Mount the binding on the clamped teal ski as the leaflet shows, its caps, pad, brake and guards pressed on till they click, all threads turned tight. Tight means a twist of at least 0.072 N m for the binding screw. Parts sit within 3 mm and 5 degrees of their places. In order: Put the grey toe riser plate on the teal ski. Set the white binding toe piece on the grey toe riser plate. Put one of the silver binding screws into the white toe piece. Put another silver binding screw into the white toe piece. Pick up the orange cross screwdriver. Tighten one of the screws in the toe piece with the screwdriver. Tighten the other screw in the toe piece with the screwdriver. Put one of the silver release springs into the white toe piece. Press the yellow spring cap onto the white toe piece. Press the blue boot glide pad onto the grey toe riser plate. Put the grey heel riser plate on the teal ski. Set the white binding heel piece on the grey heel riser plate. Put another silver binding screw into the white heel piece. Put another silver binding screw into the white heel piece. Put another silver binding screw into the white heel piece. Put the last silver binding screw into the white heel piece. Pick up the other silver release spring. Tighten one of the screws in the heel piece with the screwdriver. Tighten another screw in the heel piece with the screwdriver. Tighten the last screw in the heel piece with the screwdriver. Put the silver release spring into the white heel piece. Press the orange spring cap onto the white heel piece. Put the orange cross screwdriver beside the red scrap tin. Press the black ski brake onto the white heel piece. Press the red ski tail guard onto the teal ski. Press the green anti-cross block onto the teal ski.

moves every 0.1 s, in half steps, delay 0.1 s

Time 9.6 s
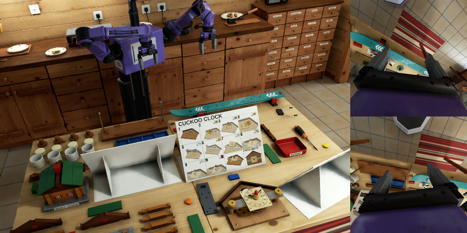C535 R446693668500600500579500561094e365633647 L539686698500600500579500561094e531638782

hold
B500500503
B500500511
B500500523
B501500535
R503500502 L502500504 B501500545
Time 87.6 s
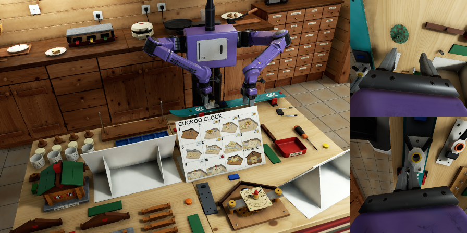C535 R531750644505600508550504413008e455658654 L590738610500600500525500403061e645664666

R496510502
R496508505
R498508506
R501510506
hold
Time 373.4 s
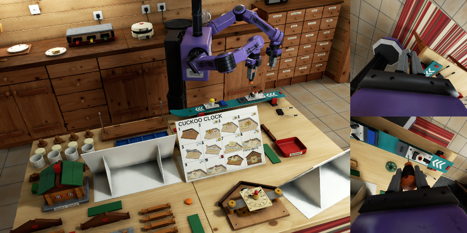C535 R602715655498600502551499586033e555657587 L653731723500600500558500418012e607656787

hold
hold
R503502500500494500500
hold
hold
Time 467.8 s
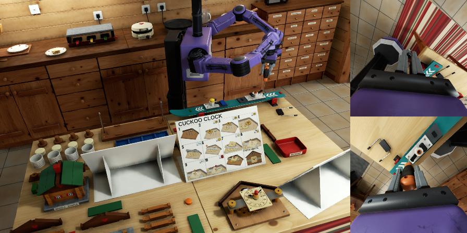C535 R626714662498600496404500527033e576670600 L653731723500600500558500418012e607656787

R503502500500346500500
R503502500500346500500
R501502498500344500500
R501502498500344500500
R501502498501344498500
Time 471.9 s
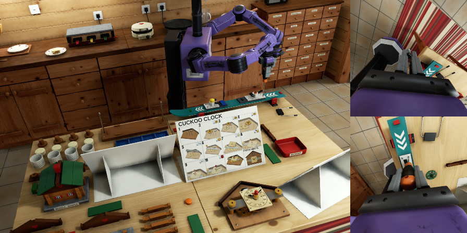C535 R625716662505600500510499401033e572664597 L653731723500600500558500418012e607656787

R504508501500658500500
R504508501500658500500
R506508499500658500500
R506508499500658500500
R506508499500658500500
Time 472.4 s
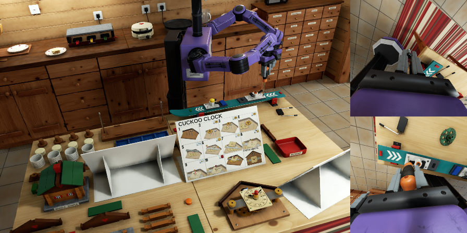C535 R625716662502600496415499448033e574667599 L653731723500600500558500418012e607656787

R506508499500656500500e506526499
R506504499500656500500
R506502499500650500500
R504496498500608500500
R504490498500550500500
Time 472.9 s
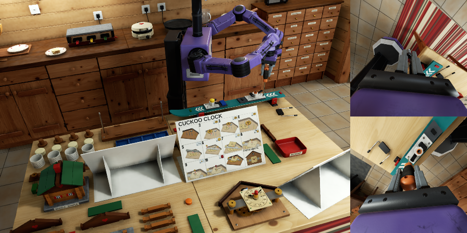C535 R626716662497600496414499551033e577672600 L653731723500600500558500418012e607656787

R503490500500472500500
R502494501500408500500
R502500501500368500500
R503502500500352500500
R503502500500346500500
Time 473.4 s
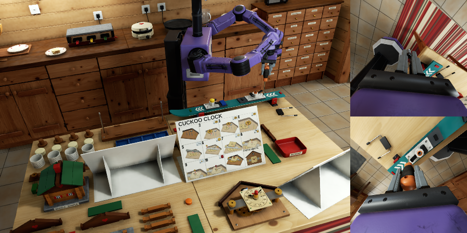C535 R626715662499600495401499516033e576670600 L653731723500600500558500418012e607656787

R501502498500344500500
R501500498500344500500
R501502498500344500500
R503502500500344500500e479484484
R504502498500344500500
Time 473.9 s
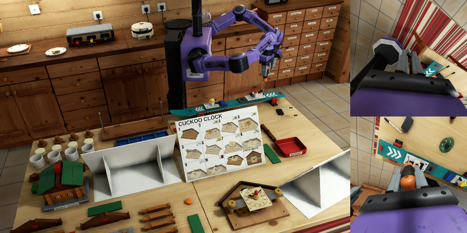C535 R625715662504600497442499419033e574665599 L653731723500600500558500418012e607656787

R504502498500344500500
R504502498500344500500
R504502501500344500500
R503502500500344500500
R504502501500344500500e486488492
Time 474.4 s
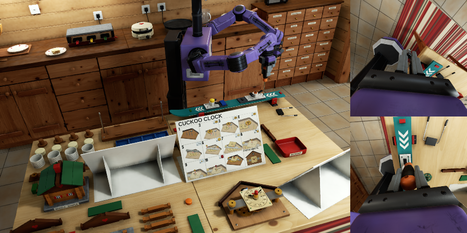C535 R625715662505600502557499418033e571662597 L653731723500600500558500418012e607656787

R506502499502344501500
R506502499502344501500
R506502499500344500500
R504500501500344500500
R503502502500344500500
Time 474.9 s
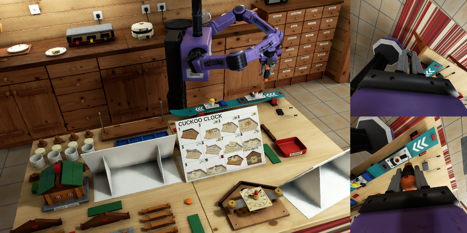C535 R626715661501600505600499504033e571661597 L653731723500600500558500418012e607656787

R503502502500344500500e498488503
R503502500500352500500
R503502500500392500500
R503502500500440500500
hold
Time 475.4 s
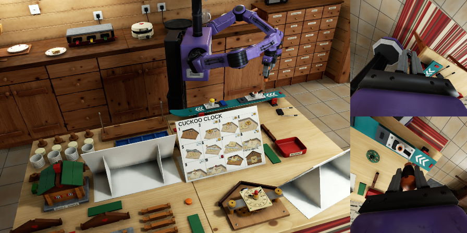C535 R626715662497600503552499585033e572659600 L653731723500600500558500418012e607656787

hold
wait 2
R503504500
R503508500
R503514500
R503516500500508500500
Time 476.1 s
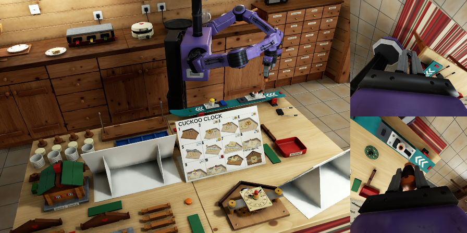C535 R626715662497600503547499588033e572658600 L653731723500600500558500418012e607656787

R503514500500548500500
R504510498500596500500
R504508498500632500500
R504508498502650501500
R504508498502656501500
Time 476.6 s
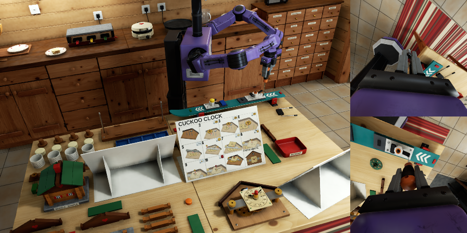C535 R626716662498600504579499561033e572660599 L653731723500600500558500418012e607656787

R503508500502658501500
R503508500500658500500
R502508501500658500500e491514486
R504508501500658500500
R504508501500658500500
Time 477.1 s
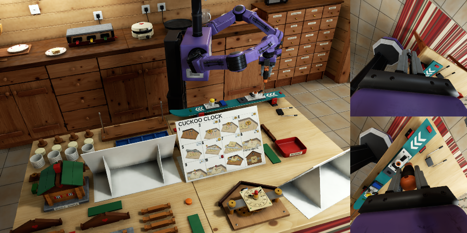C535 R625716662503600504590499456033e571662597 L653731723500600500558500418012e607656787

R504508501500658500500
R503508500500656500500
R503508500500656500500
R504508501500658500500
R504508501500658500500e506512502
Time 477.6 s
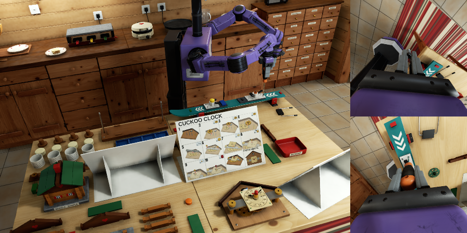C535 R625716662505600499500499400033e572664597 L653731723500600500558500418012e607656787

R504508501500658500500e507520500
R504508501500658500500
R506508499500658500500
R506508499500658500500
R506508499500658500500
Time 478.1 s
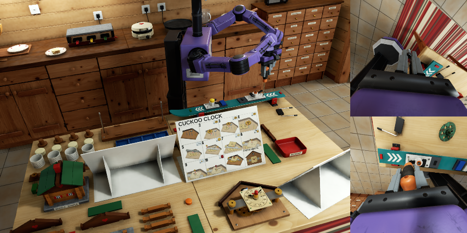C535 R625716662501600495410499457033e575668599 L653731723500600500558500418012e607656787

R506504499500658500500
R506500499500650500500
R504496498500606500500
R504490498500550500500
R503490500500472500500
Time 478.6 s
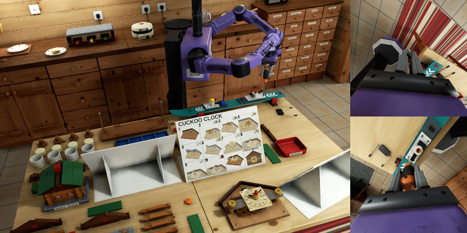C535 R626716662496600497418499557033e577672600 L653731723500600500558500418012e607656787

R502494501500408500500
R502500501500366500500
R503502500500350500500
R501502498500346500500
R501502498500346500500
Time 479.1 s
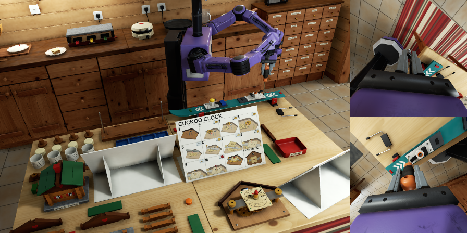C535 R626715662499600495400499505033e576668600 L653731723500600500558500418012e607656787

R503500500500346500500
R503502500500344500500e479484484
R503502500500344500500
R503502500500344500500
R504502498500344500500
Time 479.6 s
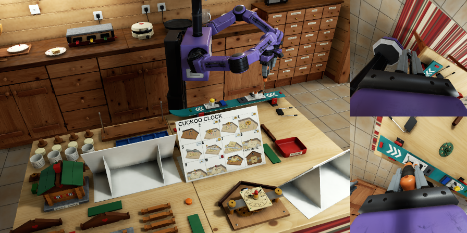C535 R625715662504600497451499413033e573665598 L653731723500600500558500418012e607656787

R503502500500344500500
R503502500502344501500
R504502498502344501500
R506502499502344501500
R506502499501344498500e488490493
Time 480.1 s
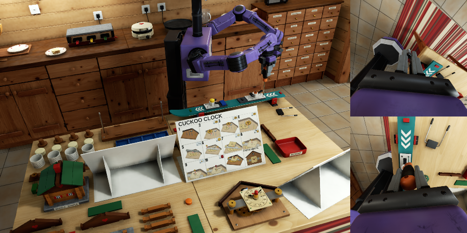C535 R625715662504600502557499418033e571662597 L653731723500600500558500418012e607656787

R504502501500344500500
R504502501500344500500
R504500501500344500500
R504502501500344500500
R504502501500344500500
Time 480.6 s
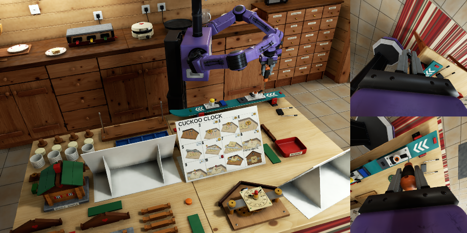C535 R626715662500600505599499515033e571660598 L653731723500600500558500418012e607656787

R503502500500352500500
R503502500502392501500
R503502500
R503502500500476500500
hold
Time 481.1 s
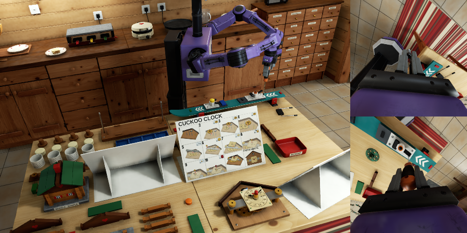C535 R626715662496600503550499587033e572658600 L653731723500600500558500418012e607656787

hold
hold
R504504501
R504508501
R503512500
R503516500502508501500
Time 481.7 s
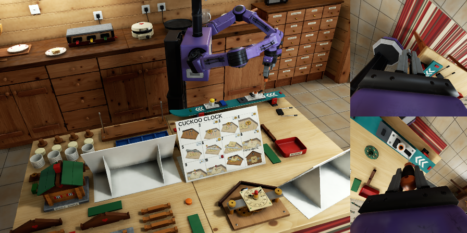C535 R626715662496600503547499588033e572657600 L653731723500600500558500418012e607656787

R503514500502548501500e490512483
R503510500500596500500e487516478
R503506500500630500500
R503506500500646500500
R503506500502652501500
